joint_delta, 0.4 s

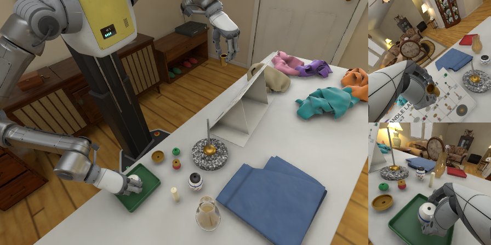R joints -19 58 -20 113 49 -27 30, 417 -406 831, 0 41 -91, 100 0 0, 49, tips 13 17 134, 26 82 135, 7 83 135, -11 44 69. L joints 67 53 -68 130 45 -80 76, 586 83 1145, 0 0 -100, -96 30 0, 20, tips 16 -33 133, 26 -71 135, 7 -68 135, -11 -47 60. Torso joints 865. Camera 848 -564 1492, -44 56 -70, 85 51 -12

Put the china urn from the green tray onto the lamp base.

R497504504507499497505484t501518497i499491499m500490498r500500496 L500500500500500500500485t493481493i498512497m500506497r500500500
